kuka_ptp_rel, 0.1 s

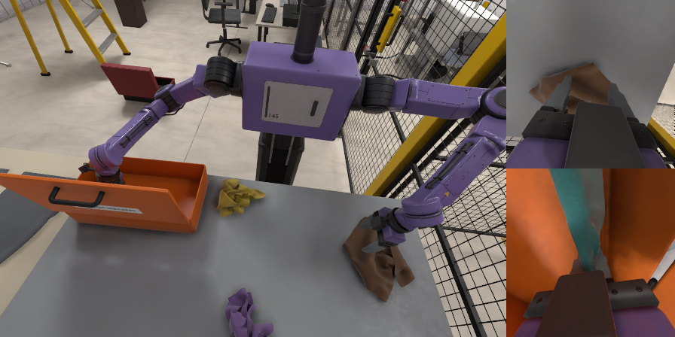R joints 150 129 32 101 -104 -83 -81, 401 -596 892, 35 -14 -93, 94 11 34, 18. L joints 136 70 22 120 -59 -62 -40, 406 288 953, 0 -26 -97, -100 0 0, 70. Torso joints 837. Base. Camera 748 -62 1657, -62 -5 -78, -14 99 4

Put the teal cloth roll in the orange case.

R: PTP_REL {A1 0.12, A2 -0.07, A3 -0.09, A4 -0.20, A5 0.02, A6 0.08, A7 -0.11}
R: GRIP(10.0)
